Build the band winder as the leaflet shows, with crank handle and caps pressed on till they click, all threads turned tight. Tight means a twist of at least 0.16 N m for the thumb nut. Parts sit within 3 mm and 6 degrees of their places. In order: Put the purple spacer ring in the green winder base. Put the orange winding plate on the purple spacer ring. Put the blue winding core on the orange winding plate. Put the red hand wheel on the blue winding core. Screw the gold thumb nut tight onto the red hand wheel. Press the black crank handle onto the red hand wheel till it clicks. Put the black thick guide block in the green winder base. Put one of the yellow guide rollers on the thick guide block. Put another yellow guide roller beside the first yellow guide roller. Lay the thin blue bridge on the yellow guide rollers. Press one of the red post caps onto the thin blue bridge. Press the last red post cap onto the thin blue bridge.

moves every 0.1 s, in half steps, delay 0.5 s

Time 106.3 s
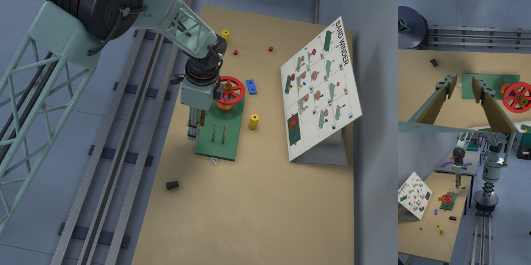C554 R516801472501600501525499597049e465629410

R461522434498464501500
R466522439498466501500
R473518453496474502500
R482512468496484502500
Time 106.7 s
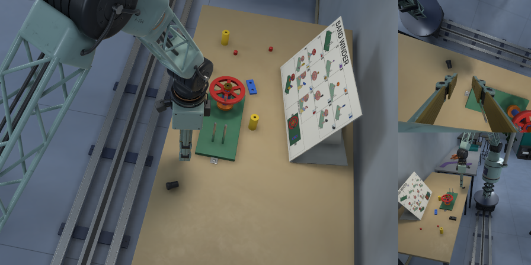C554 R507806458501600501496499600049e464624405

R491506486497492504500
R498500496
hold
hold
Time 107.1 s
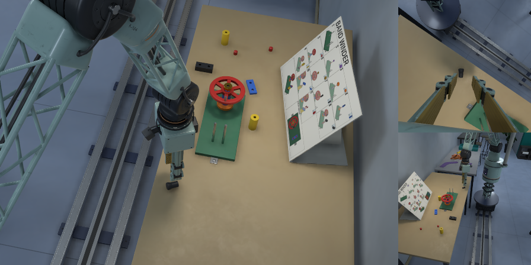C554 R499812442501600501467499595049e464621402

hold
hold
hold
R503516501499502498500
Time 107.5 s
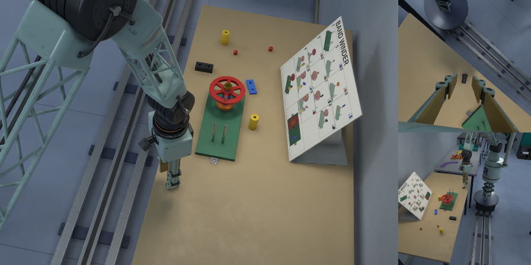C554 R497813440500600500462500593049e464621401

R503536501
R502558504500504500500
R504566503502504499500
R503556501
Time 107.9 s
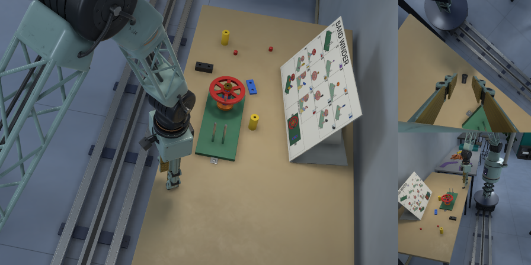C554 R497813440500600500462500593049e464621401

R500536500
R500514500
R500504500
hold
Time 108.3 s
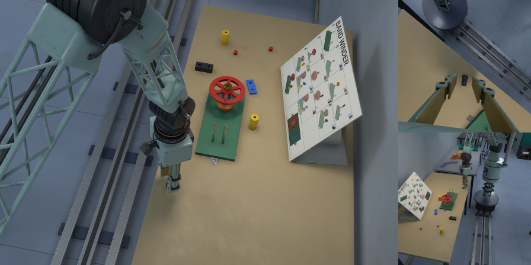C554 R498823440500600500465500594049e469629407

hold
hold
R500500500500500500490
R500500500500500500490
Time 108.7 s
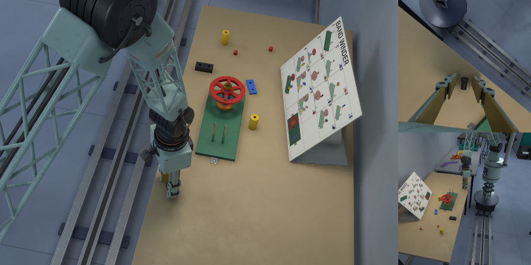C554 R498828440500600500465500594049e471633409

R500500500500500500490
hold
R500500500500500500461
hold
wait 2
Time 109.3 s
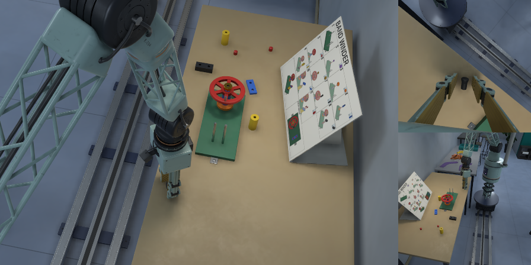C554 R498828440500600500465500594039e471633409

hold
hold
hold
hold
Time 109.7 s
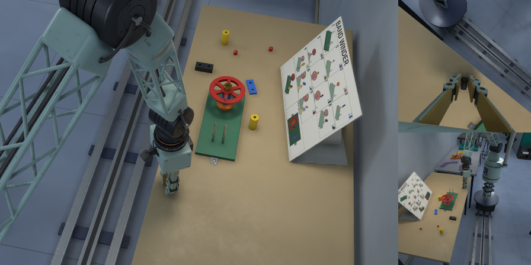C554 R498828440500600500465500594021e471633409

R500488500
R502474504499496503500
R504468509495484509500
R511470517492474515500
R514476524491468518500
R515480531489466519500
R518482532488466517500
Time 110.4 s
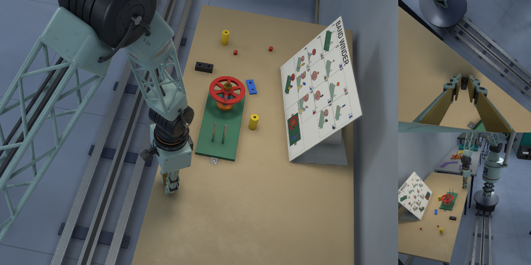C554 R498826440500600500464500593021e470631408

R518482532488466517500
R517482530487466515500
R518482532486466513500
R517484530486466511500
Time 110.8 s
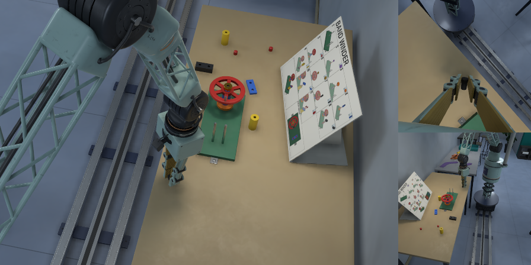C554 R500820444491599494447500585021e471631408

R518482532486466511500
R515484531483466511500
R518482532482464509500
R517484530481464507500
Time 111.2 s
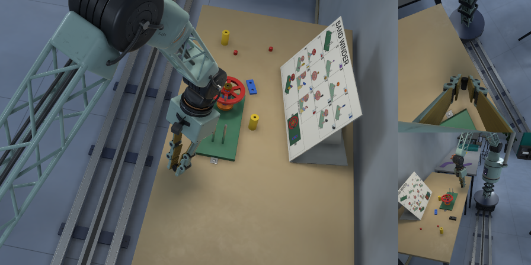C554 R504815452482596479425500566021e474640415

R517482530480466505500
R517484530480466505500
R518482532478464504500
R519482531477464502500
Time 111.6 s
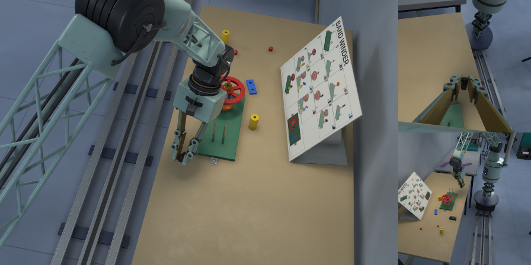C554 R507812457481592466413500548021e474647421

R518484532478464500500
R517484530479464499500
R517482530479464499500
R518482529479464497500
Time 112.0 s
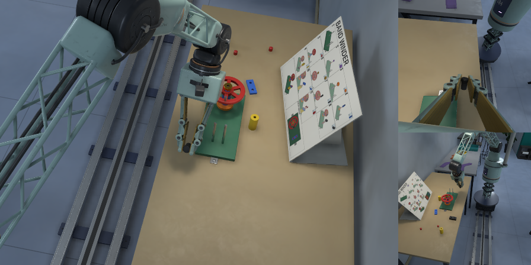C554 R512807464488585448402499522021e471660433

R518482532478464495500
R518482532477464493500
R518482532479462493500
R518482532480462490500
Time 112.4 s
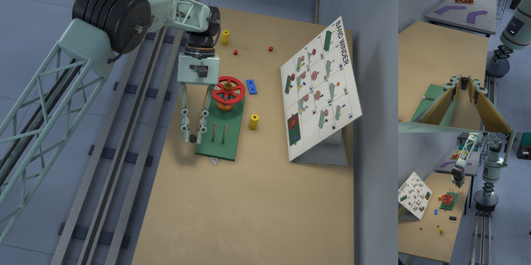C554 R515803470500577437400499500021e467668441

R518482532480462490500
R518484533481464489500
R519484535480464487500
R519484535482462486500
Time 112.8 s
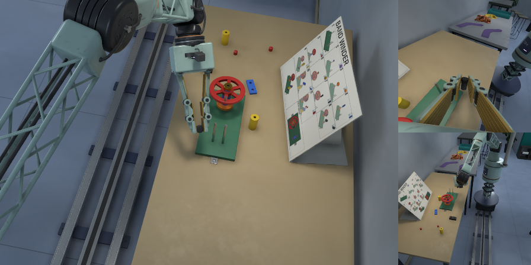C554 R519799477520566428404499472021e458677451

R519488535482462486500
R519490535484462485500
R520492537486462485500
R520492537488462484500
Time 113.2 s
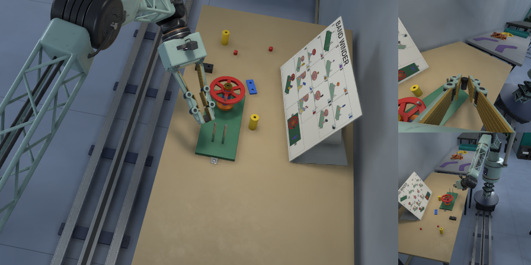C554 R523795484543554427414500449021e449681456

R520494537488462484500
R520500537489464483500
R520504537489464483500
R518506538490464480500
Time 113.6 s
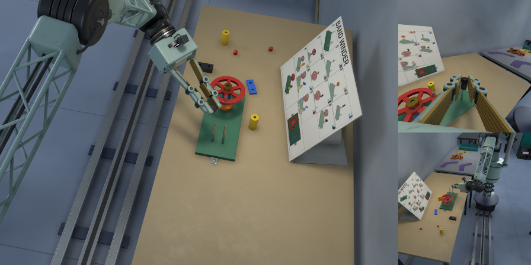C554 R528792491565541436430500429021e442683460

R518506538491462482500
R520508537493464481500
R518508533494466483500
R513508527496474487500
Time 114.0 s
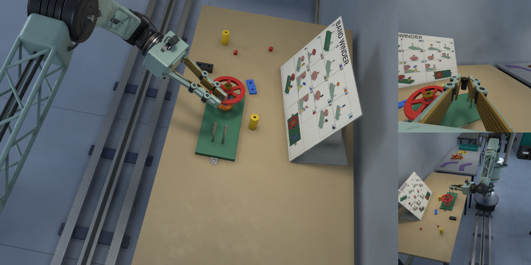C554 R532791499583527452450500414021e437683462

R508506516498482492500
R504504509500490496500
hold
hold
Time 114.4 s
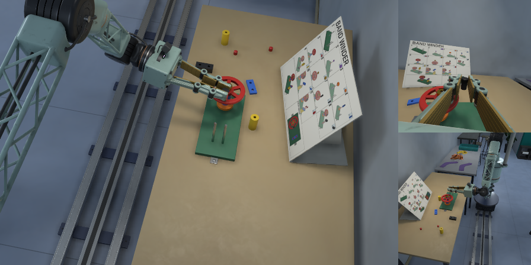C554 R536793507595513473473501404021e435686463

hold
hold
hold
hold
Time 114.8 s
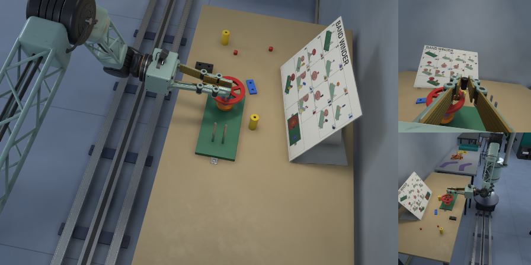C554 R537793509598508481481501402021e436687463

hold
R499508498501500502500
R499516498502500504500
R499522498
R500522500
R500522500
R500520500
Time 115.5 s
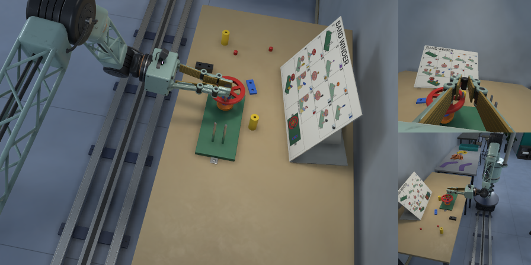C554 R537794509598509481481501402021e436687463

R499516498504498500500
R499512498511500499500
R499510494517500498500
R498512492521500497500
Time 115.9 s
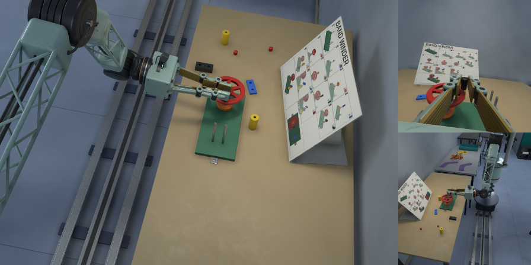C554 R537798509598510481481501402021e436690464

R498510492521500497500
R500512496516500497500
R500514500510502497500
R501520502
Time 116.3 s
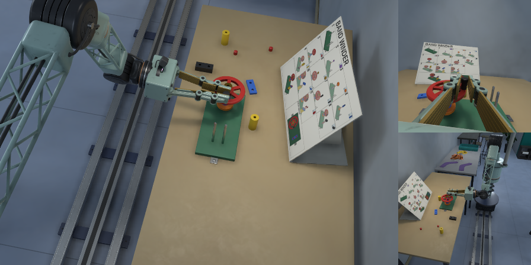C554 R537801508598510482481509402021e436692465

R502524504
R502528504
hold
hold
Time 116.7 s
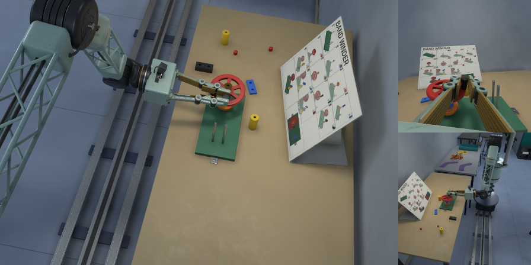C554 R537803507598509483482521404021e436693465

hold
R501512502
R500506500498498505500
R501500502495498507500
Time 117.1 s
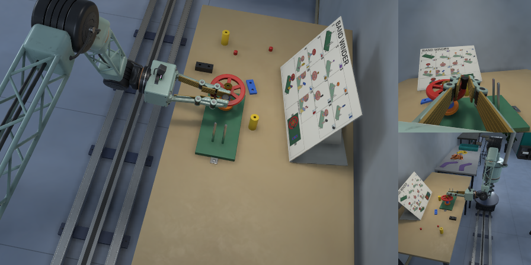C554 R537804507598508483481522404021e437696466

R499496503489500505500
R500490504480502505500
R502488508476500505500
R502486508478500504500
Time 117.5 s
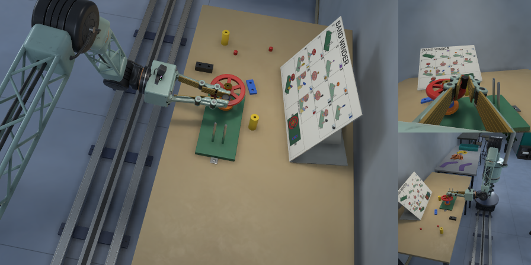C554 R537804507598508483482521404021e437695465

R500488504486498503500
R499494503494498501500
hold
hold
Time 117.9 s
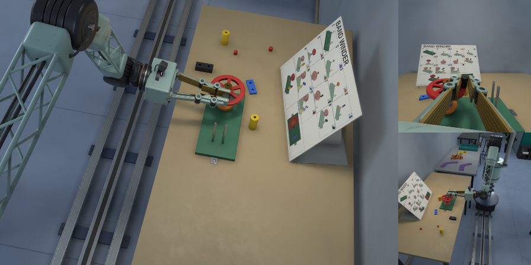C554 R537803508598510482481509402021e436693465

hold
hold
R502502499499500498500
R502506499
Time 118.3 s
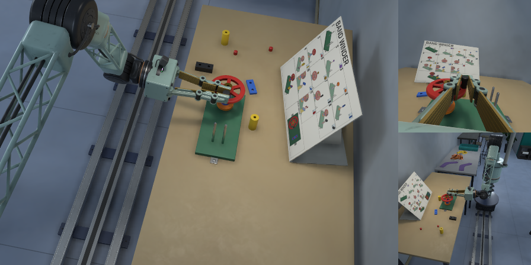C554 R537801509598510482482502402021e436692465

R502506499499500498500
hold
hold
hold
R500500500500500500515
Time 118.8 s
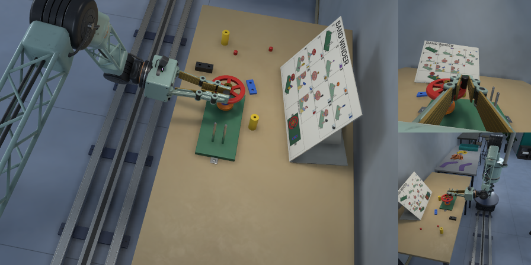C554 R537801509598510482481501402021e436693465

hold
hold
hold
hold
hold
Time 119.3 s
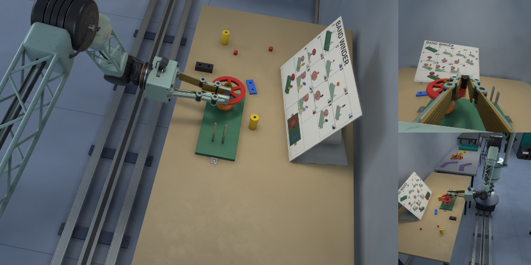C554 R537802509598509482481501402021e436694465

R490494503
R479486503
R464478504
R454474502
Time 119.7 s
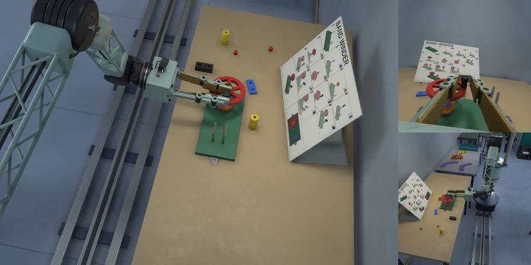C554 R537802509598509482481501402036e436694465

R445468496
R442466490
R455472489
R471484492
R488492494
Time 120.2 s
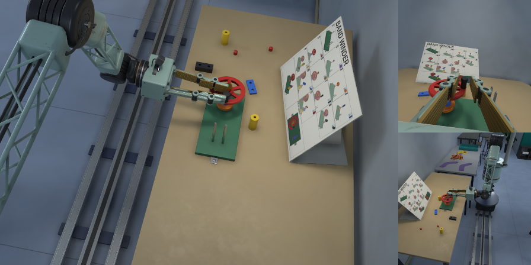C554 R532799509598509482482501402036e431689465

hold
hold
hold
hold
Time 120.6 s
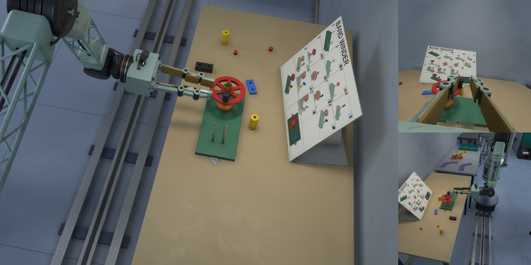C554 R521792507598509483483501401036e425682464

B501500500
B504505500
B509516500
B516527500
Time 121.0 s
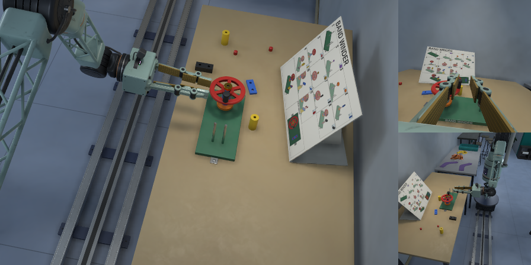C554 R520792507598509482482501402036e424682465

B523537499
B528545499
B532551500
B534554500
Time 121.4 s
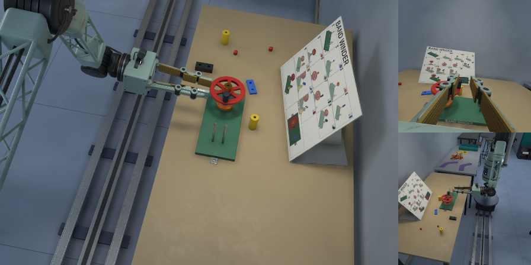C554 R521792508598509482482501402036e425682468

B534555499
B533554499
R500500500 B531550500
B527543500
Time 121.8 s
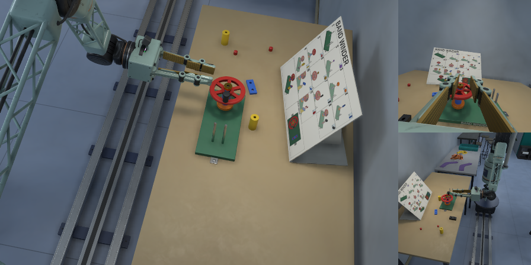C554 R525792527598509482482501402036e429682489

B522535500
B515526499
B509515500
hold
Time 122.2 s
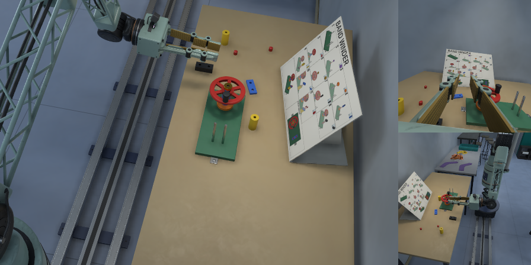C554 R530792554598509481481501402036e434682515

hold
hold
hold
hold
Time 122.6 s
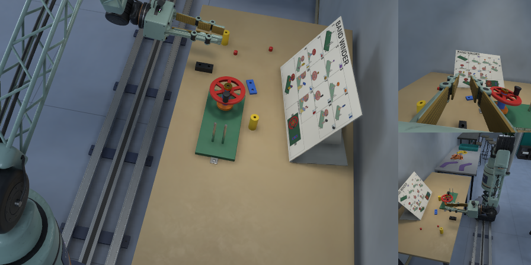C554 R533792570598509481480501402036e437682529

hold
R493510499501500506515
R483522497502500513500
R471540496504498522500
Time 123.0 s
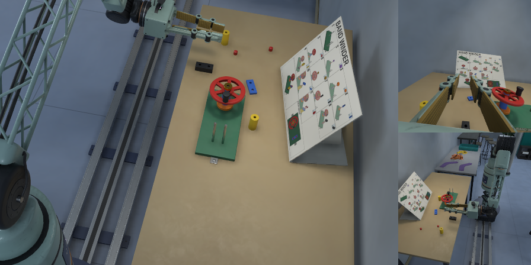C554 R533792571598509481481501402036e437682529

R462556494507498532500
R454562493506500539500
R453564494507500541500
R454564493508500543500
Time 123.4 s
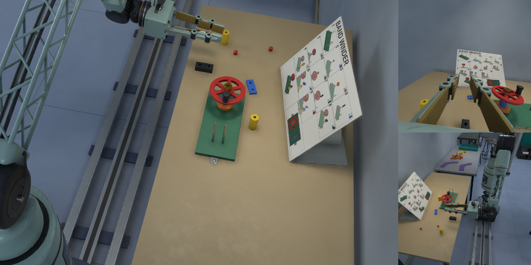C554 R531794570597513481481501402045e436681528

R457558494507498541500
R466546494505498533500
R479532497502500523500
R490514498503502514500
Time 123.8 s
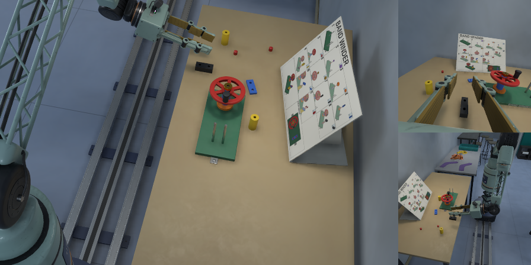C554 R522807569592536484482501402051e433674526

hold
hold
hold
hold
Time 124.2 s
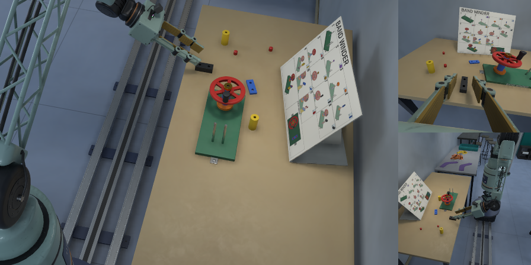C554 R515817568583555486484500401051e433668523

hold
R510510497498500501500
R521520497
R535534494
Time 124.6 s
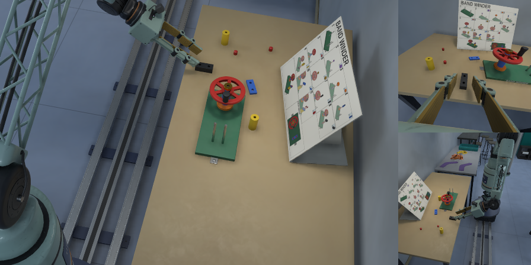C554 R515817568581557486483500401051e434666523

R539540492501500502500
R533534495501500502500
R521522497
R506512499
